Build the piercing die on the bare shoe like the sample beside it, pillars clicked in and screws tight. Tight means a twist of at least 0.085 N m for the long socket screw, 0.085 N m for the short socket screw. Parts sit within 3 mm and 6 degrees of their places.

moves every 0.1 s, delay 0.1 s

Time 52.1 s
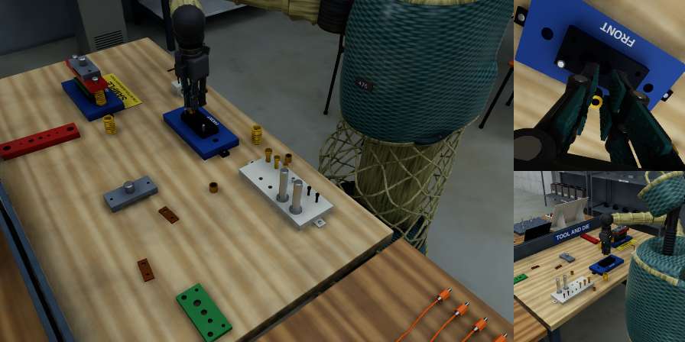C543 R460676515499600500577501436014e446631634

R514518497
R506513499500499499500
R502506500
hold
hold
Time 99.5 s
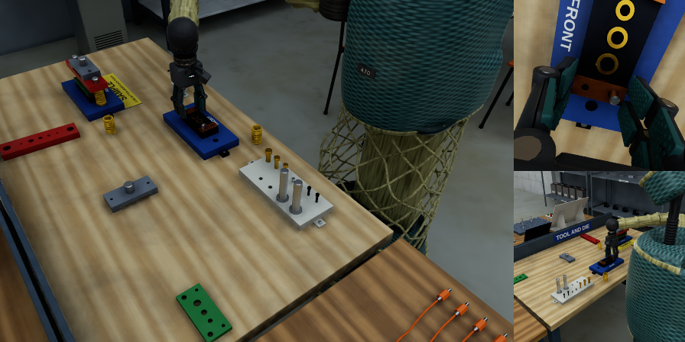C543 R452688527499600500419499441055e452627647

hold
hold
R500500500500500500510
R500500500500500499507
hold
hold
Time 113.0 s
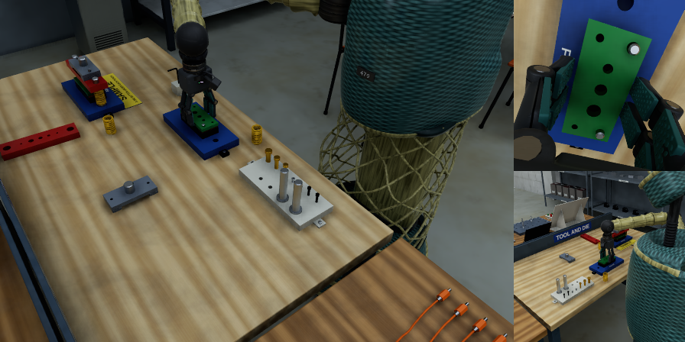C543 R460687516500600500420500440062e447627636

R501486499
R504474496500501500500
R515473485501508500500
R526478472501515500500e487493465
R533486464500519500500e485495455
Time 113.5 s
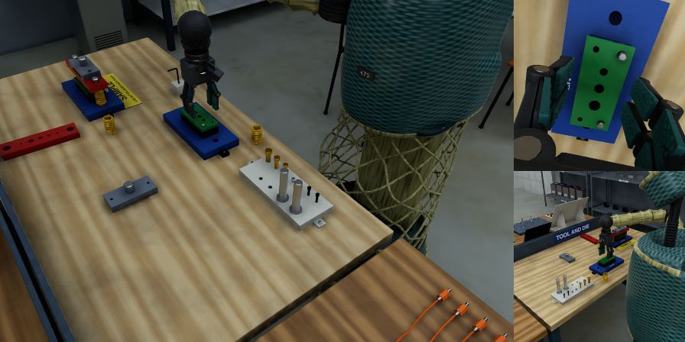C543 R464677512500600500415500447062e445624633

R537491461500522500500e486494449
R539493461500523500500e487492446
R539494461500523500500e490494445
R538491460499524500500e493491444
R538494461500524500500e495493443
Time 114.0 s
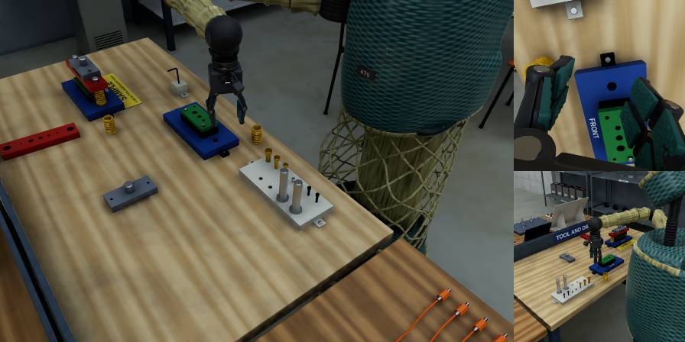C543 R484673491499600500401499486062e438620605

R537492460499523500500e498490442
R539493460499524499500e501491442
R539493461499524499500e504491443
R538493461500524500500e508490442
R537493461500523500500e511490443
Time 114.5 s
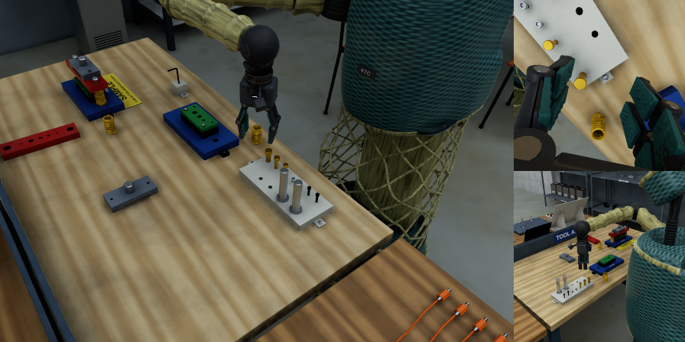C543 R504669470500600500405500531062e437615572

R538493461499523500500e513491445
R538493460499524500500e515489446
R538498462499523500500e518492448
R535506464499520500500e518497453
R530515469499516499500e516504459
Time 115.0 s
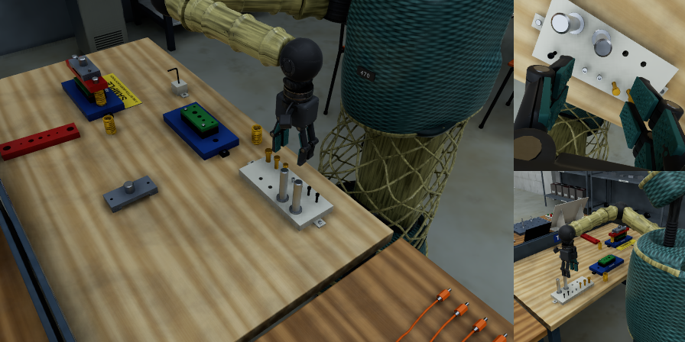C543 R523666450499600501424499566062e445609541

R517525482500509499500e509512475
R505533495e501517492
R500531501499500500500e498518500
R499521501e498512501
R500511500
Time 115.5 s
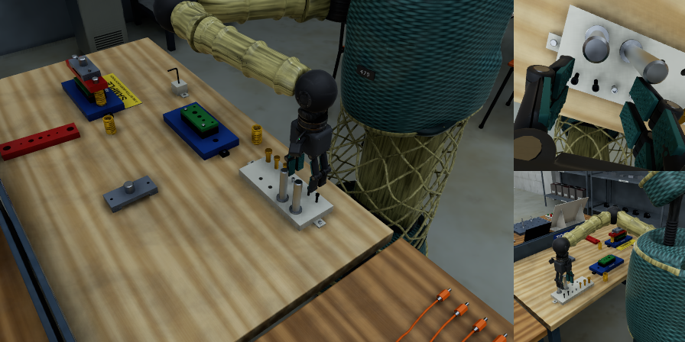C543 R531680442500600500435499576062e449615529

R500503500
hold
hold
hold
hold
R502508502500500500460
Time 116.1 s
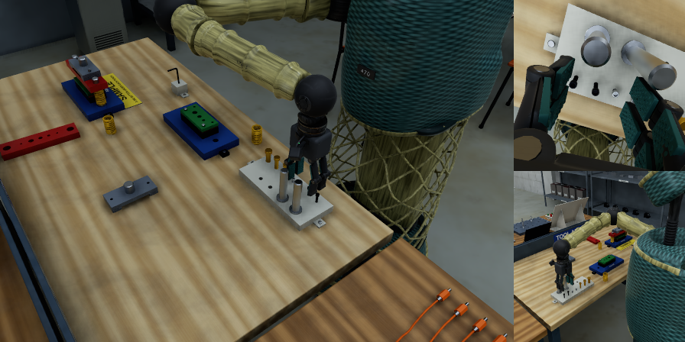C543 R531682442500600500435500576062e449617529

R503517503500500500460
R503518503500500500460e500512500
R502513501500500500468
R501507501
hold
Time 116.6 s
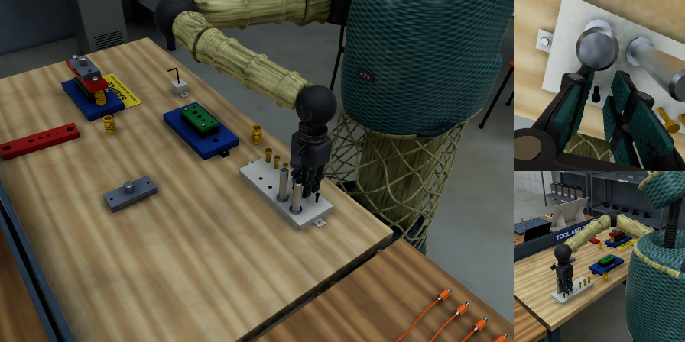C543 R532689443500600500435500576021e449621529

hold
hold
hold
hold
R500500500500500500482
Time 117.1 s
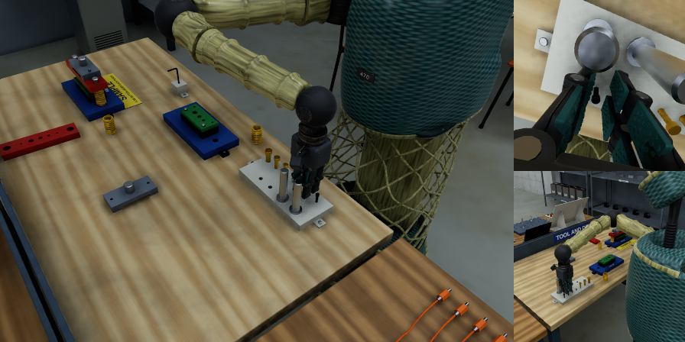C543 R532689443500600500435500576019e449621529

hold
hold
hold
R501497500
R501486500
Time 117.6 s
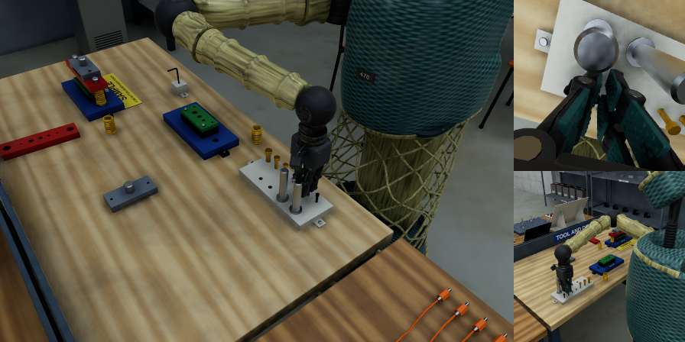C543 R532689443500600500435500576008e449621529

R500472499e500486502
R500459499e501481503
R498455502e500477506
R490460512500496500500e495479518
R479469523500491500500e488486532
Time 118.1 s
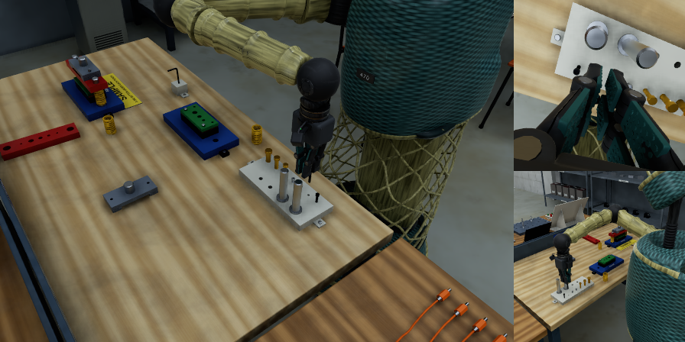C543 R531671443500600500435500576008e449612531

R470484533500486499500e483498544
R465495537501483499500e482504550
R464501539501482500500e483508553
R464501540501481501500e485509555
R464501540501481501500e488508556
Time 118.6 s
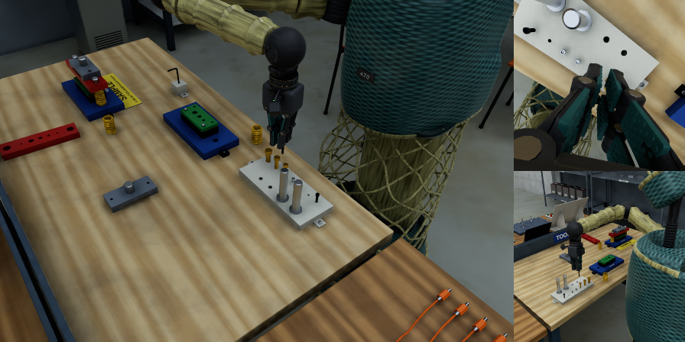C543 R516665460501600499418501557008e441611555

R463502539501481500500e491509557
R463501539501482500500e494508558
R464501539500482501500e497508558
R465501539500481501500e500508558
R464500539501481500500e503508558
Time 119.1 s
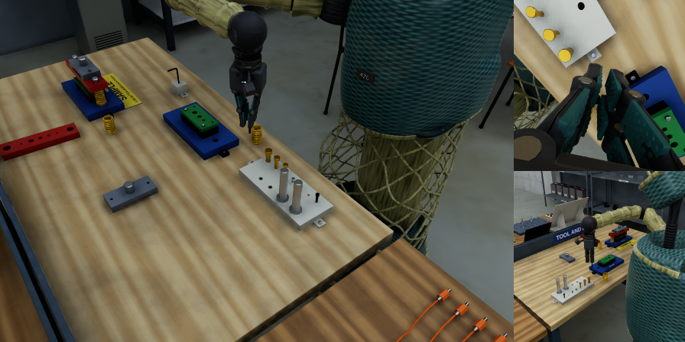C543 R496666482500600499403500525008e437616587

R464500540501481500500e505508557
R463500540501481501500e508508556
R464501539500481501500e511507555
R465502539501481500500e513509553
R464500539501482500500e515505551
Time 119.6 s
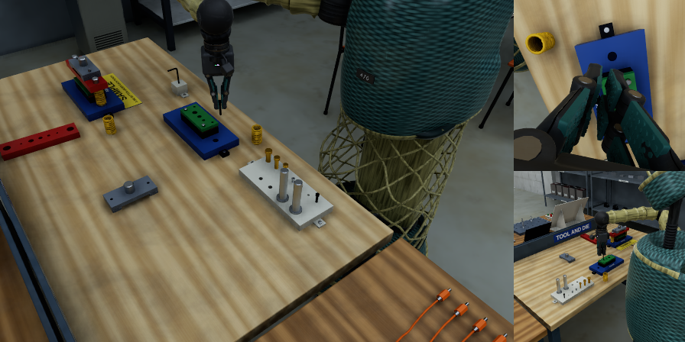C543 R475666506500600499401500485008e441620618

R466502538501482500500e516507547
R470501533500484501500e516505540
R475503527500487501500e514505531
R482506518500492501500
R489508511
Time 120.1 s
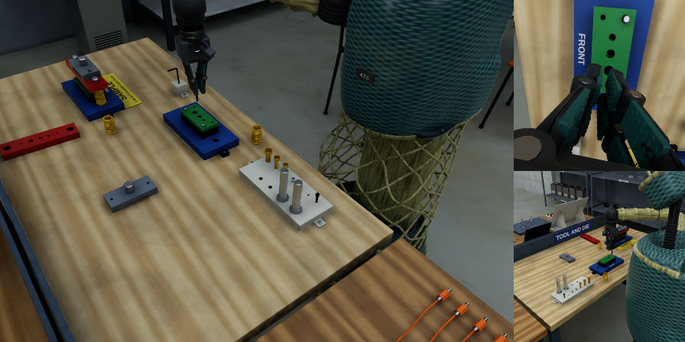C543 R458667524500600499409500458008e450624642

R496507505501499500500
hold
hold
hold
R501503500500500501500
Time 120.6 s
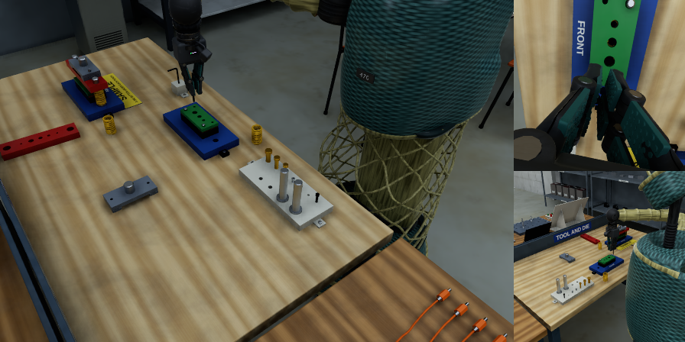C543 R457670526500600500410500456008e451624645

R501507499499500501500
R501508499
R500507500
R500506500
R500505500
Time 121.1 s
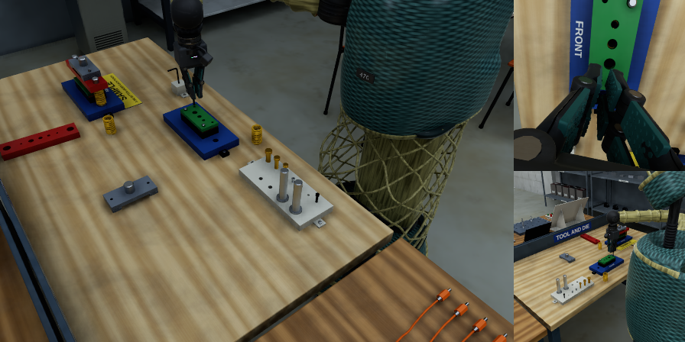C543 R457673526499600499410499456008e452625646

R501504500
R501504500
hold
hold
hold
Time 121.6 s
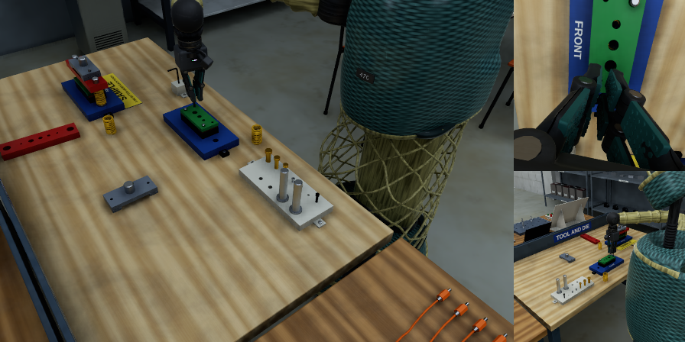C543 R457675526499600499410499456008e452626646

R500501499
R500503499
R500505500
R501505500
R501505500
R501505499
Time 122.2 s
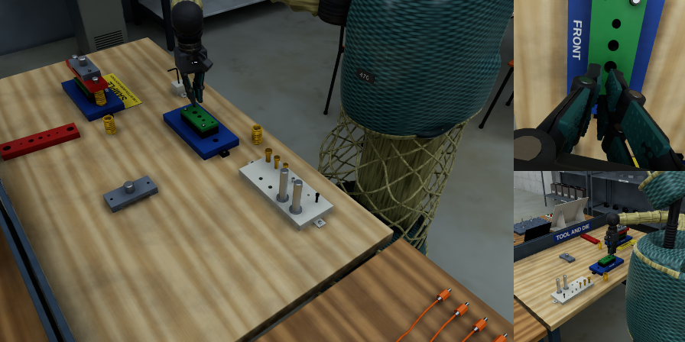C543 R457677526499600499410499456008e452626646

R500505500
R500505500
R501505500
R501505499
R500505500
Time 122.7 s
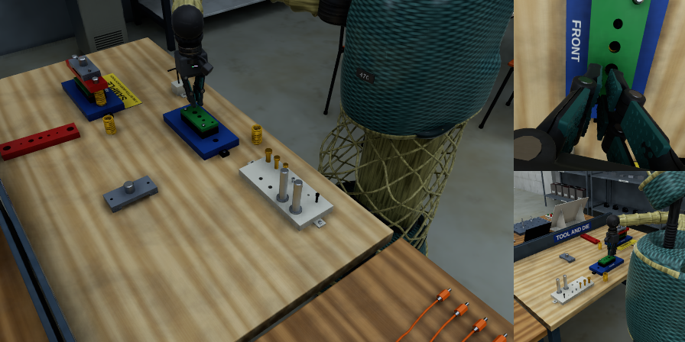C543 R457680526500600499410499456008e452627646

R500505500
R501505500
R501505499
R501504499
hold
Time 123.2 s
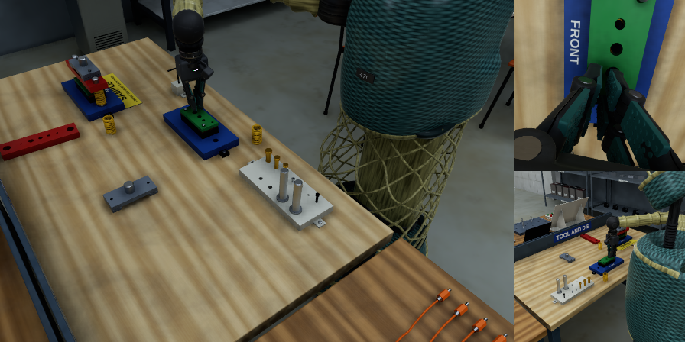C543 R456683526499600499410499456008e452627646

hold
R501499500
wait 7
R501500500500500500510
R501500500500500500508
hold
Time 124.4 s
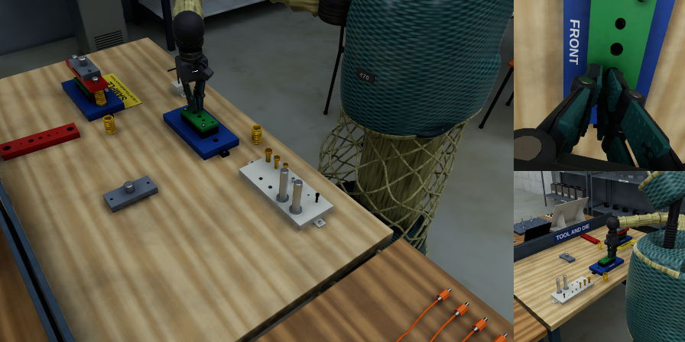C543 R457684526499600499410499456008e452628647

R500500499
R501497498
R503486496
R508477492
R519479481
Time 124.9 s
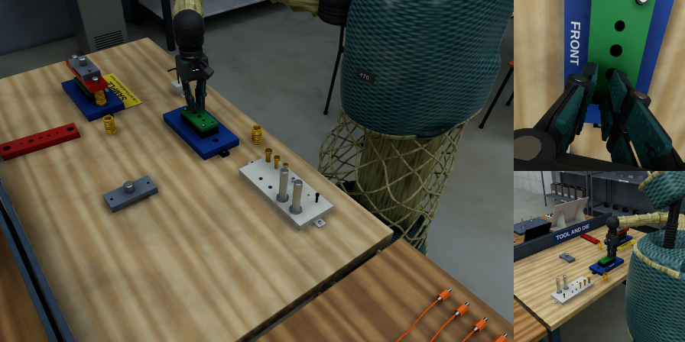C543 R457681525499600499410499456016e452627646

R529486469e483494463
R534492463e481495454
R536495461e482494450
R537496461e484494447
R536495461e487494446
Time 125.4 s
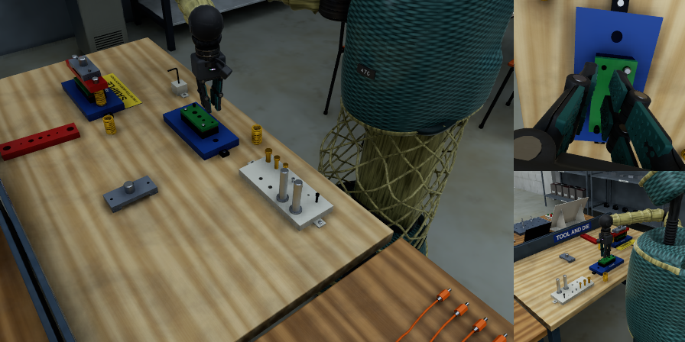C543 R472674509499600500410499456016e443623626

R536494460e489493444
R537494461e491493443
R536493461e494492443
R537496461e497493441
R537496461e500494441
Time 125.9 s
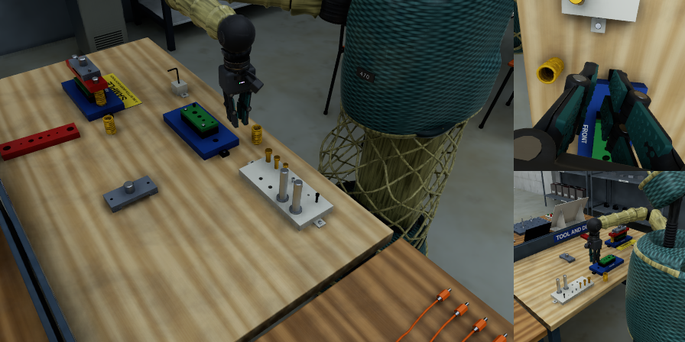C543 R491671488499600500410499456016e437619595

R536494460e503493442
R537496461e506494442
R536495462e508494444
R537495462e511493444
R537496461e514494444
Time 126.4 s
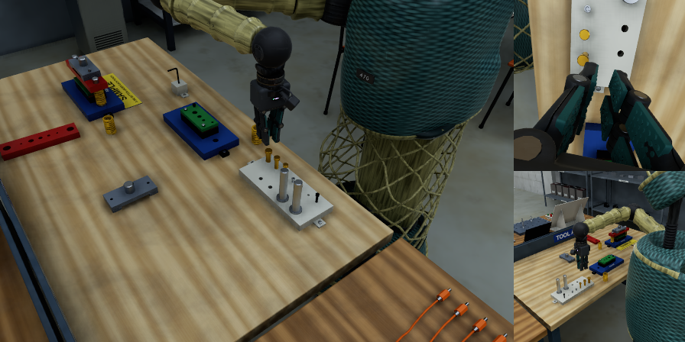C543 R511669467499600500410499456016e439615563

R536495461e516495447
R536495462e519495449
R536495462e521495450
R535497462e522496453
R532506465e521501457
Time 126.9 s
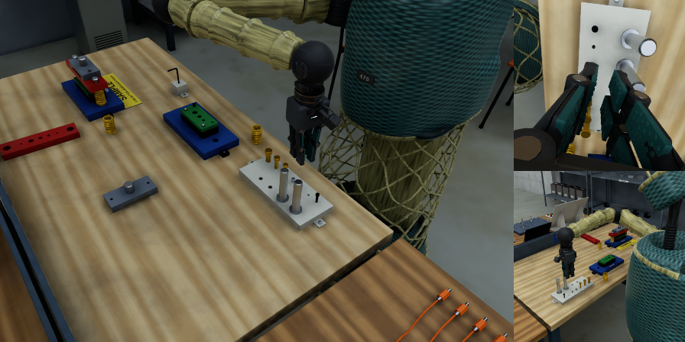C543 R530666446499600500410499456016e448612533

R526518473500500499500e517509466
R514527485e508515482
R504533496e501519494
R499528501499500500500e498516500
R499520501e498511501
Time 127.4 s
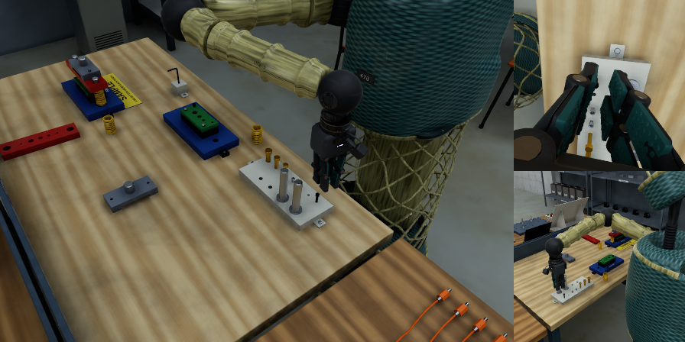C543 R541676434500600501410500456016e456617518

R500510500
hold
R500500501
R500500501
hold
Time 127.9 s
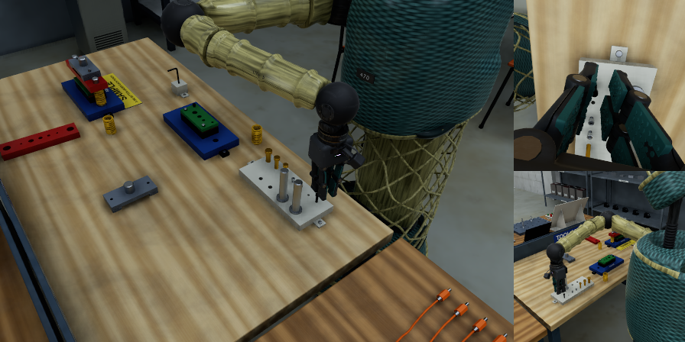C543 R541682434500600500410500456016e455619518

hold
hold
R500500500
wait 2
R498509504500500500503
R497517506
R498518505e497512503
R500513502
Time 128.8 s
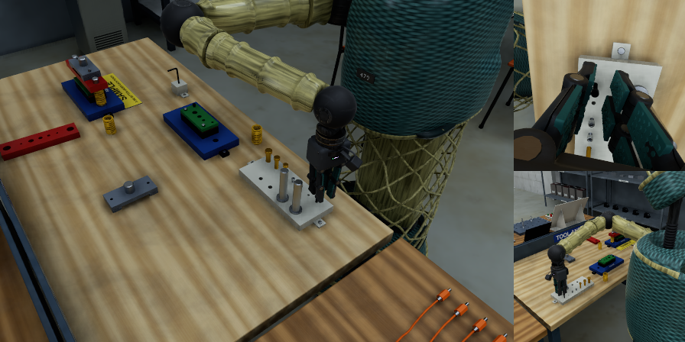C543 R540686435500600500410500457019e454621519

R501508501
R500503500
hold
hold
R501500500500500500481
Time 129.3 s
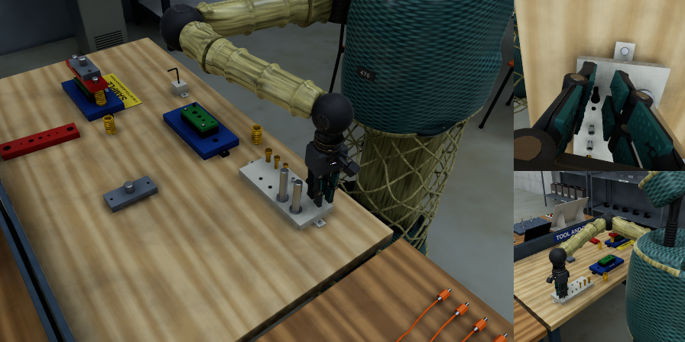C543 R540689436500600500410500456019e454623520

hold
hold
hold
R500498500
R500486500
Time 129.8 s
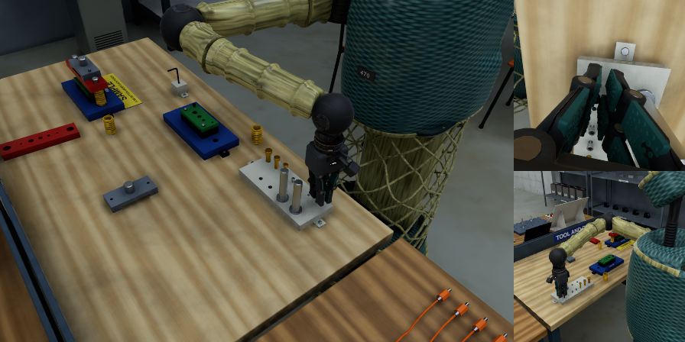C543 R540689436500600500410500456009e454623519

R499472501e499485503
R494462507e496481510
R486460514e491480520
R476465524e485482533
R469474532e481488542
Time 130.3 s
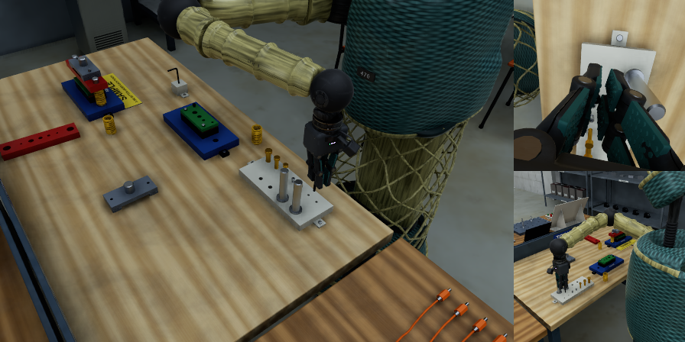C543 R537675439500600499410499457009e452615524

R463484537501499500500e479494550
R462493539e480499554
R462499539e482503555
R461499539e484503557
R461500539500499500500e486504559
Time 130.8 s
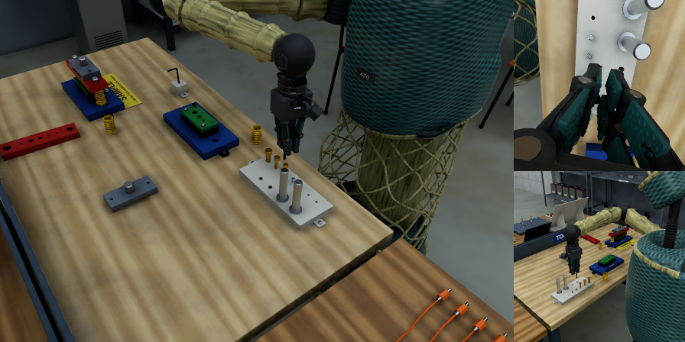C543 R518667458500600500410500456009e442613551

R461501540e489505560
R461500539e493504559
R461501539e496505559
R461500540501499501500e499506559
R462499539e503505558
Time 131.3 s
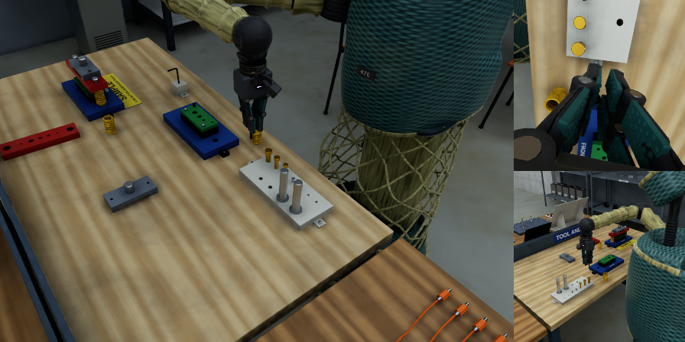C543 R497667480500600499411500455009e437615584

R463500538e505506556
R464498536e507505553
R468500532e508503547
R474504527501499500500e508506538
R481505519e506504526
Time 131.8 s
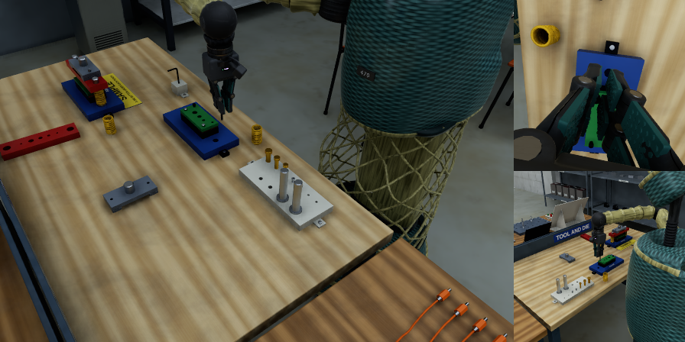C543 R478667500500600499411500454009e440619614

R488509511e504505516
R495506505
R499502501
hold
hold
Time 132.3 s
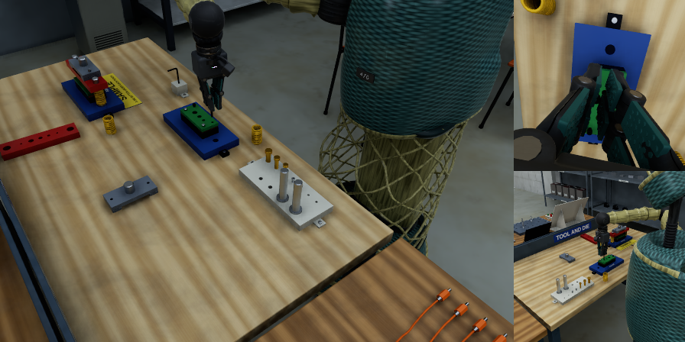C543 R471670506500600500412500453009e442620623

hold
hold
hold
R502500499
hold
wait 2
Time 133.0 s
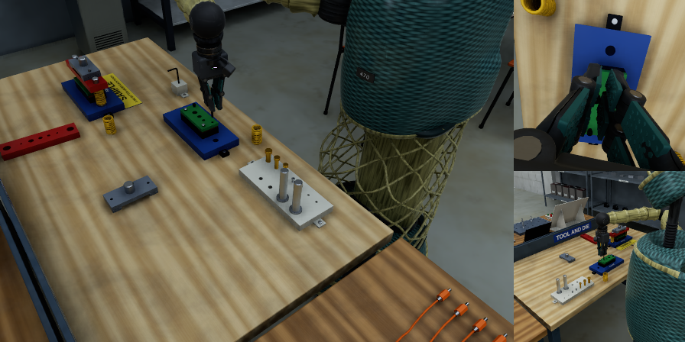C543 R472670506500600500412500453009e442620622

R500503500500500501500
R500507500
R500508500
R500507499
R500506499
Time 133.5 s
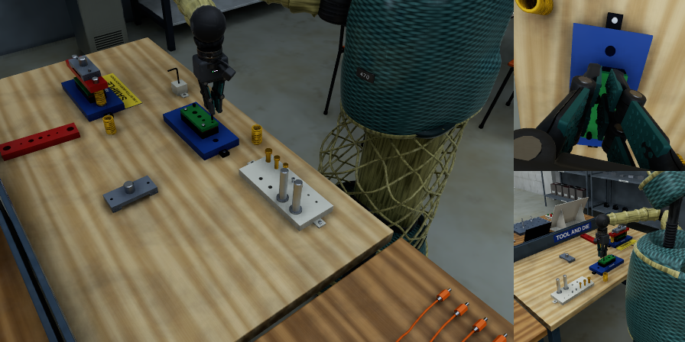C543 R472673506499600500412499453009e442621622

R500505500
R501504500
R501504500
hold
hold
